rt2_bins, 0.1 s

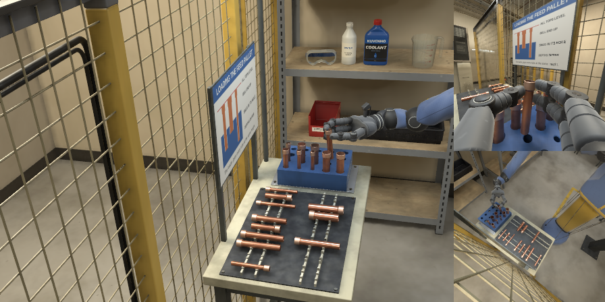R 792 -504 176, 48 88 4, 88 -48 -3, 14, tips 0 -19 176, 15 19 178, -15 16 177. Base. Camera 140 1022 976, 52 -72 -46, -83 -55 -7

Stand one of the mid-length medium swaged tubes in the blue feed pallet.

0 128 128 123 128 128 128 254 128 128 128 128 128 128 128 128 128 128 128 128
